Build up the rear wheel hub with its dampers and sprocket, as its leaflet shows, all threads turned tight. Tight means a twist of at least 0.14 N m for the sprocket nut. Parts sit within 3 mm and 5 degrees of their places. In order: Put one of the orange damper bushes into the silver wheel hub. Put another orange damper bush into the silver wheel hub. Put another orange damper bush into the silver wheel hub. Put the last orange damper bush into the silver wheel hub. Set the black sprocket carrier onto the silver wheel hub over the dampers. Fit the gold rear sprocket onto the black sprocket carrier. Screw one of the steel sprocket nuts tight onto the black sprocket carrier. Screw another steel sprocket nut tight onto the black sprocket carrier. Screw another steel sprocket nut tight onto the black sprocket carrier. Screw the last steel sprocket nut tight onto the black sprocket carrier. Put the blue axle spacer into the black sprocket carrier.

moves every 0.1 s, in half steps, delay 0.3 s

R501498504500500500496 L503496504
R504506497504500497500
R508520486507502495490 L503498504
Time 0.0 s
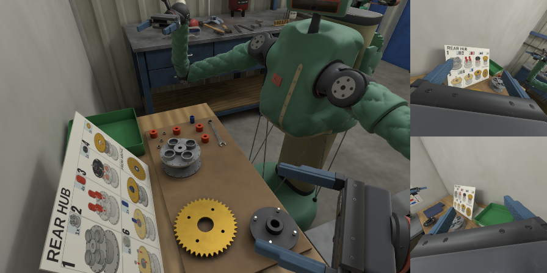C539 R443565490457507410410502543110e463664610 L516568301410507543542488590110e671621317

R513538471515504491500
R518556456522506486492
R523568447529508480500
R524576445531508480492
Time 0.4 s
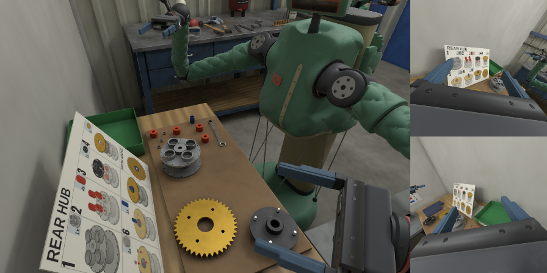C539 R445569486457513411410503544098e461662610 L516568301410507543542488590110e671621317

R524576445531508480500
R526578444531508478492
R526574444531508480500
R528574444531508480491
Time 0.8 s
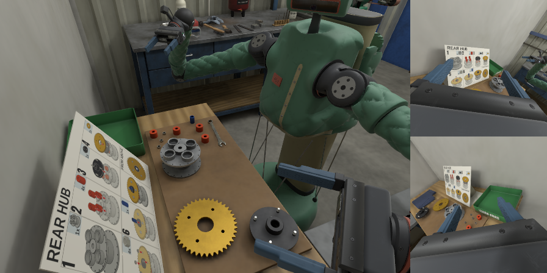C539 R449584474455537419414505550082e455656602 L516568301410507543542488590110e671621317

R527574446531508480500
R528574444531508478492
R528574444533508478500e466458437
R530574444533508478492e462420460
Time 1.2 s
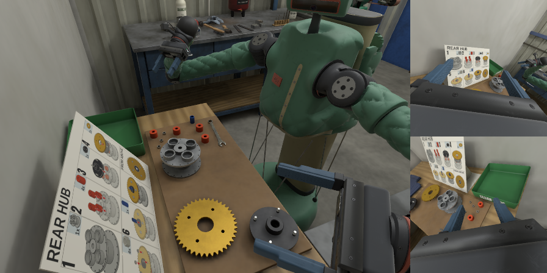C539 R454600462457560432418505556065e447652587 L516568301410507543542488590110e671621317

R526570453531508480500e466408470 L505496505
R528570454531508480493e469420455
R525564459529508480500e473426454
R520556466527508481500e478430457
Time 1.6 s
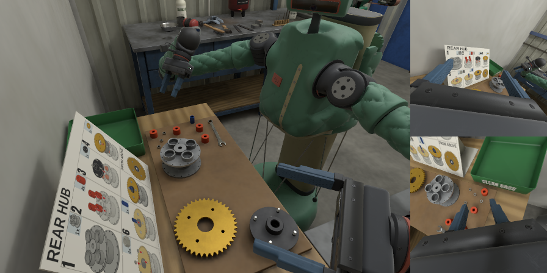C539 R460616450464579450422504562049e440639577 L516568301410507543542488590110e671621317

R517556472523506482500e484440466
R515564481521504484500e492474465
R511560492516504489500e497506472
R506550499509502492500
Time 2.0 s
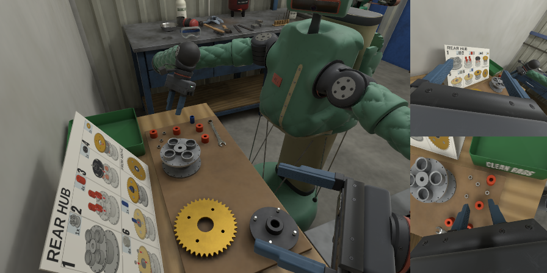C539 R464629442473591469426501567042e436624569 L516568301410507543542488590110e671621317

R502528502504502497500
hold
R502498502500500500500
hold
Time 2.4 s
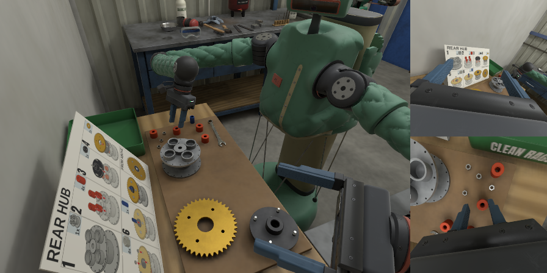C539 R465640441478595477427500569042e436626566 L516568301410507543542488590110e671621317

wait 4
R501494506
hold
hold
hold
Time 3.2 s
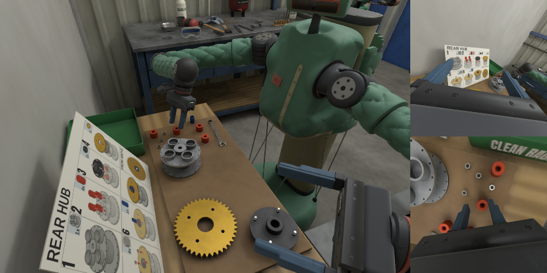C539 R465640441478595477427500569042e436626566 L516568301410507543542488590110e671621317

R499510508
R498524513
R498532513
R499528508
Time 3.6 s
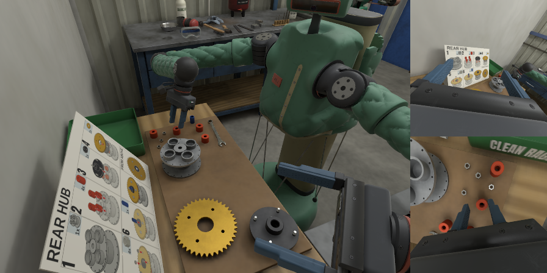C539 R465640441478595477427500569042e436626567 L516568301410507543542488590110e671621317

R501516504
hold
hold
R500498502500500500460
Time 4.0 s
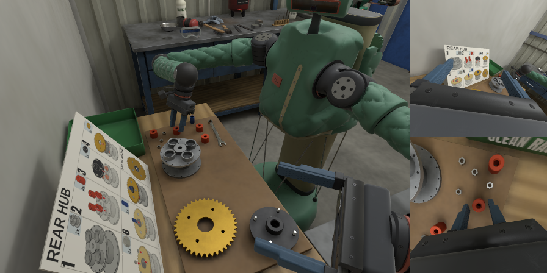C539 R465646443478595477427500569042e437630569 L516568301410507543542488590110e671621317

R501498504500500500460
R501498504500500500462
hold
hold
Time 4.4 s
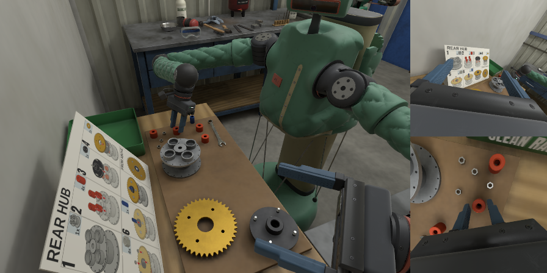C539 R465646443478595477427500569028e437630569 L516568301410507543542488590110e671621317

hold
R500482500500498500500
R502466498
R506442489500494500500
R509428474500490500500e487444460
R517426448500488500500e483422440
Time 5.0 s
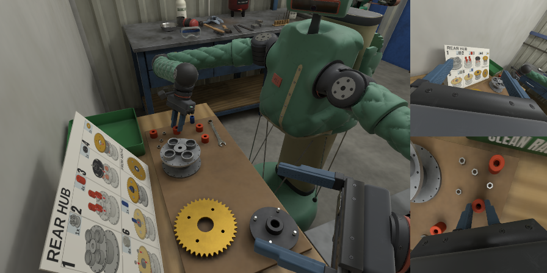C539 R465643442478595477427500568028e436628568 L516568301410507543542488590110e671621317

R524436429500488500500e487434417
R529450411498488500500
R529462403498490500500
R531472401498490500500
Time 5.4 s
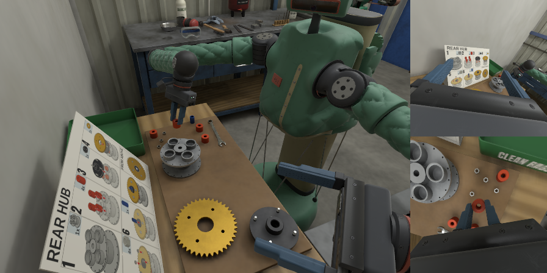C539 R468630433480595476422499562028e434615557 L516568301410507543542488590110e672621317

R531472403498490500500
R531472405498488500500
R531474405498488500500
R529482411500490500500
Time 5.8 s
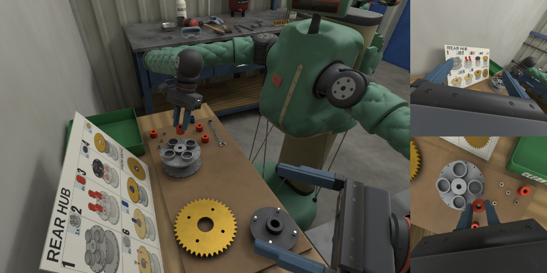C539 R474624412482595474417500556028e434611535 L516568301410507543542488590110e671620317

R523494427500492500500
R515510459498494500500
R506520487498496500500
R499516504
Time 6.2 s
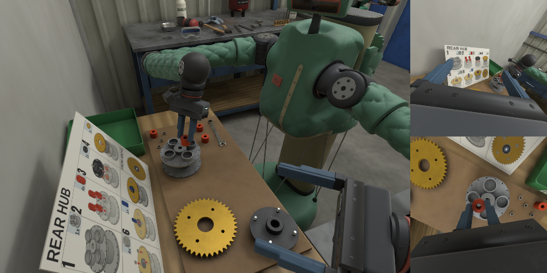C539 R479621393484595474413499550028e437607517 L516568301410507543542488590110e672620317

hold
hold
hold
hold
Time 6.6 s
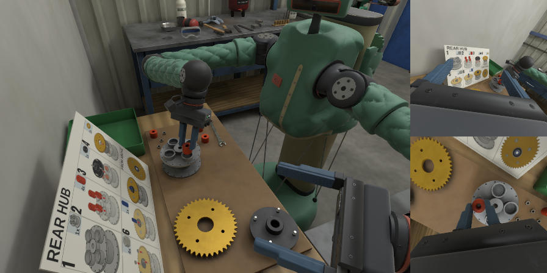C539 R480624392484595472413500549028e438609516 L516568301410507543542488590110e672620317

R500506502
R500516502
R501522504
R501520504
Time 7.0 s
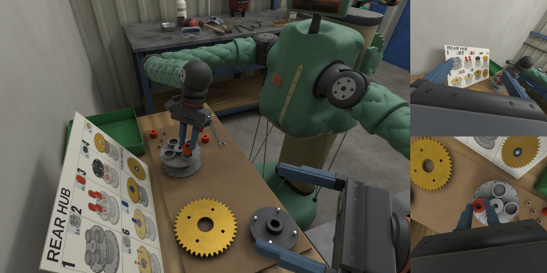C539 R480625391484595473413500549028e438609516 L516568301410507543542488590110e672620317

R501522504
R502524502
R502518502
hold
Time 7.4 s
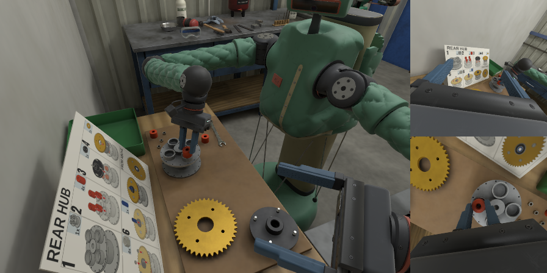C539 R480629391484595472413500549028e438612517 L516568301410507543542488590110e672620317

hold
R503500504500500498514
hold
hold
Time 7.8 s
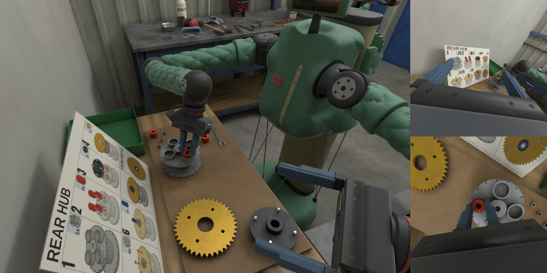C539 R480631391484595472413499549028e438613517 L516568301410507543542488590110e672620317

hold
R500490502
R501474504
R508468523
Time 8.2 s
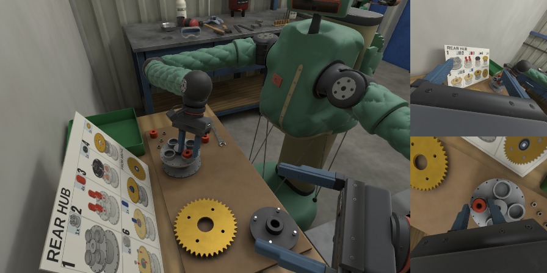C539 R480631391484595472413500549042e438613517 L516568301410507543542488590110e672620317

R520476555500502500500
R530494586
R537506603500504500500
R538518611
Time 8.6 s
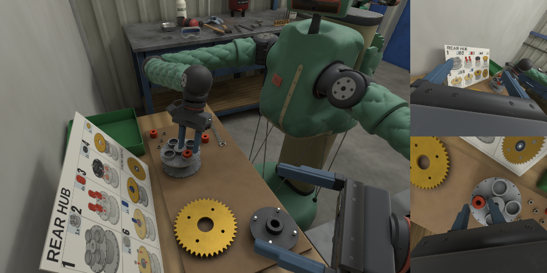C539 R482627396484595473413500549042e437612519 L516568301410507543542488590110e672620317

R540524609502504500500
R536530599
R532536586502504498500
R524538563
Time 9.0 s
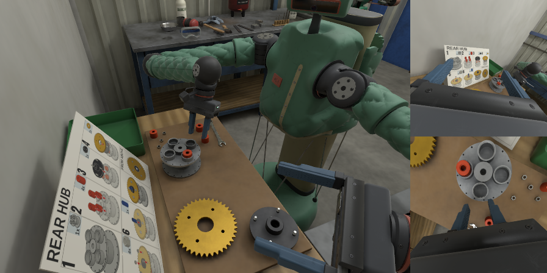C539 R489631417484595473414500551042e434615534 L516568301410507543542488590110e672620317

R512538532
R504528509
hold
hold
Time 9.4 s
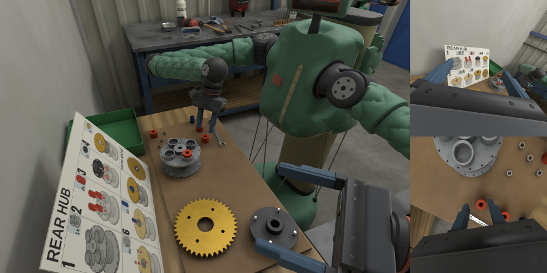C539 R494638430484595473415500553042e434620544 L516568301410507543542488590110e672620317

hold
hold
hold
hold
R500510502
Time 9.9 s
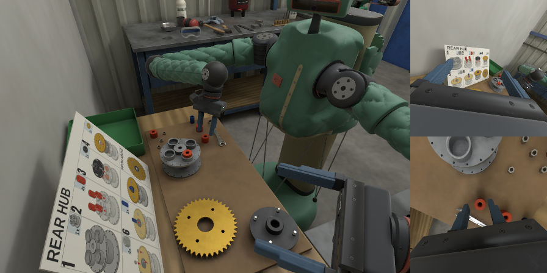C539 R494640430484595474415500553042e434621544 L516568301410507543542488590110e672620317

R500522502
R501528504
R501526504
R501516504
hold
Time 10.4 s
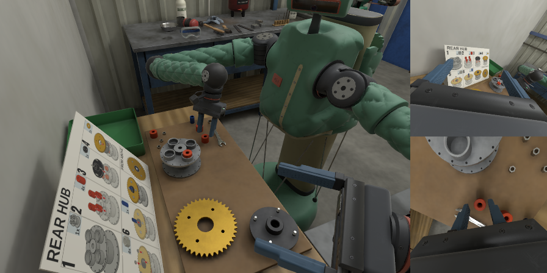C539 R494643430484595474415500553042e435624545 L516568301410507543542488590110e671620317

hold
R502496502500500500460
R500496502500500500460
R500498502500500500460
R501498504500500500490
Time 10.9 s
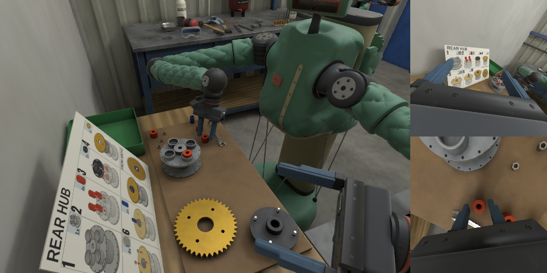C539 R494646430484595474415500552042e435625545 L516568301410507543542488590110e672620317

R503498504500500500490
R500498502500500500490
hold
hold
hold
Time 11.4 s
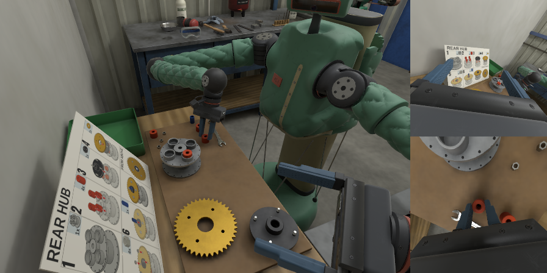C539 R494646430484595474415500553028e435625545 L516568301410507543542488590110e672620317

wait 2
R500482502
R500462502
R497434494
R489416486500502500500e494440477
R471412465e492404479
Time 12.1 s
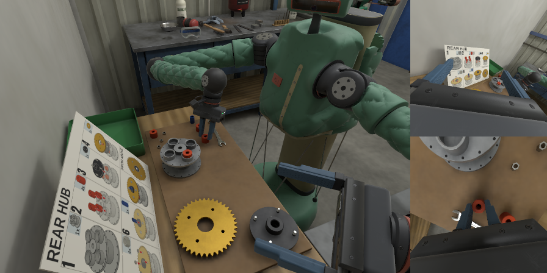C539 R494644430484595474415500552028e434623544 L516568301410507543542488590110e672620317

R453424443e498410468
R440446426498502500500e504448455
R434472418498502500500
R429484413
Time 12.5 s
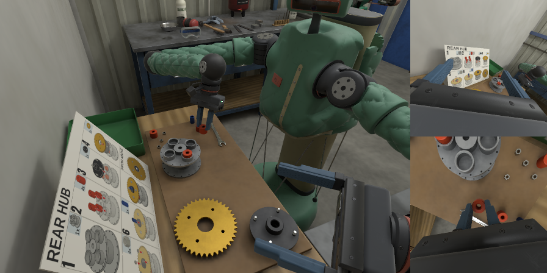C539 R490629424484595475415500553028e433606540 L516568301410507543542488590110e672620317

R429488411
R434490418498502502500
R444492429
R463502454
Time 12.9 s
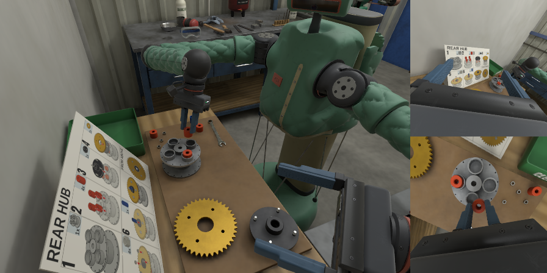C539 R476623407484595475416500554028e435604530 L516568301410507543542488590110e672620317

R480510477
R493510493
R498502500
hold
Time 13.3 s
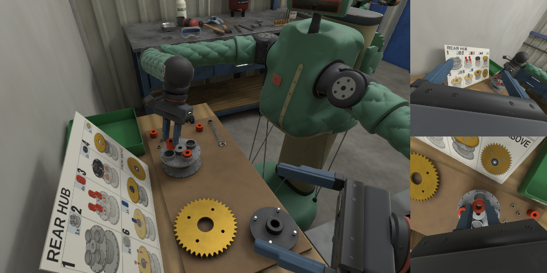C539 R466623394483595475416500555028e436603523 L516568301410507543542488590110e672620317

hold
hold
hold
R501506504
R503516504
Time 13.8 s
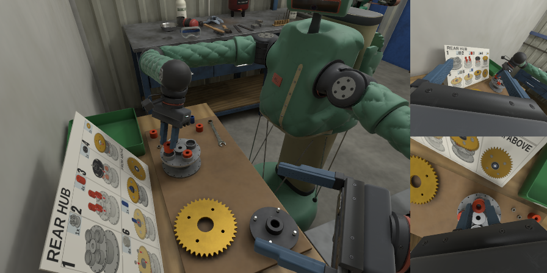C539 R465624393483595474416500555028e436604523 L516568301410507543542488590110e672620317

R503522504
R500524502
R500522502
R502526502
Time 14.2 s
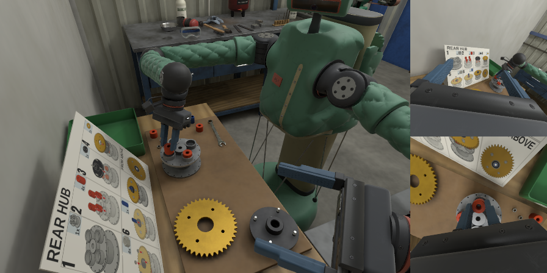C539 R465627393483595474416500555028e436605523 L516568301410507543542488590110e672620317

R502512502
hold
hold
hold
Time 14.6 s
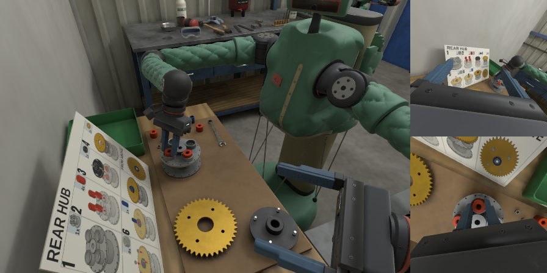C539 R465631393483595474416500555028e436608524 L516568301410507543542488590110e672620317

R503502504500500498514
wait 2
R500500502
R498494502
R501480504
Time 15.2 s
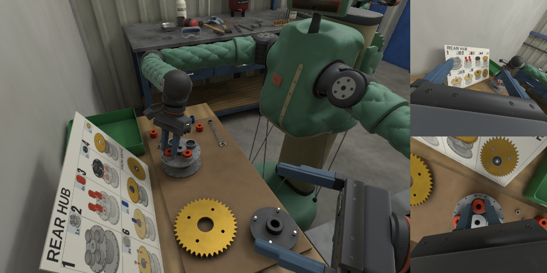C539 R465632393483595474416500555042e436608524 L516568301410507543542488590110e672620317

R499466508500502500500
R489458528500506502500
R475462553498512502500
R462484580498516502500
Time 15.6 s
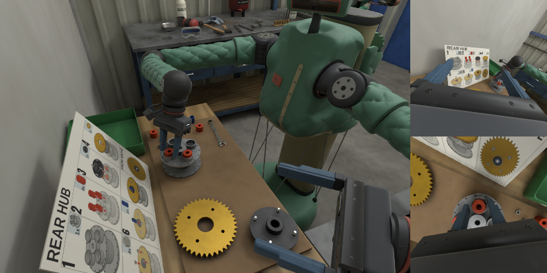C539 R465630393483595474416500555042e436607524 L516568301410507543542488590110e672620317

R454510594498516500500
R451526598498516500500
R451530598498514500500
R453532600500514502500
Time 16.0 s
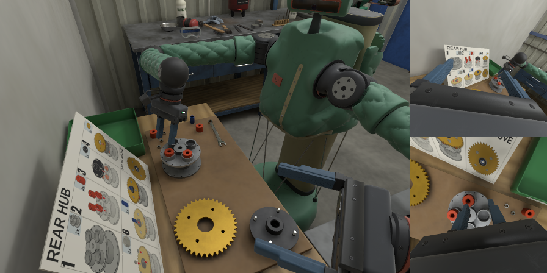C539 R459625405480595475421499562042e434606538 L516568301410507543542488590110e672620317

R454532596500514502500
R459530587498514502500e507518584
R463530576498512500500e508516578
R477528551
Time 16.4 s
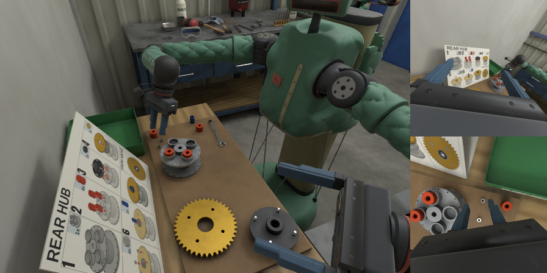C539 R449632425477594476428500570042e433611559 L516568301410507543542488590110e672620317

R490526524502504500500
R499514506
hold
R500498502
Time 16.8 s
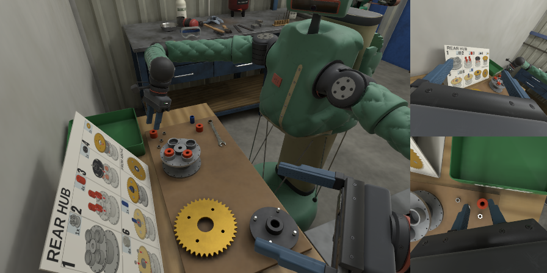C539 R443639437475594477433500574042e435613572 L516568301410507543542488590110e672621317

hold
hold
hold
R500510502
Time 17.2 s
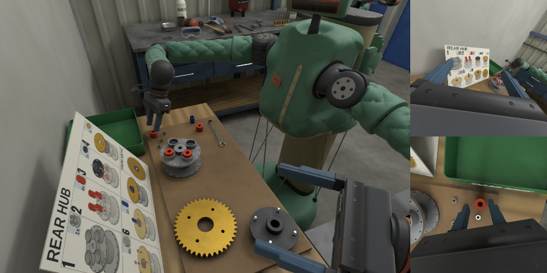C539 R443640438475594478434500575042e435614572 L516568301410507543542488590110e671621317

R498522502
R499528504
R499524504
R500514502
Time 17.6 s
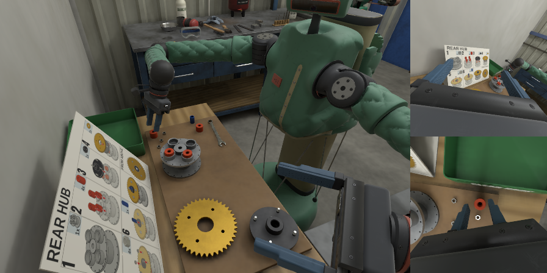C539 R443642438474594478434499575042e435615572 L516568301410507543542488590110e672621317

hold
hold
R501496504498500500460
R501496504498500500460
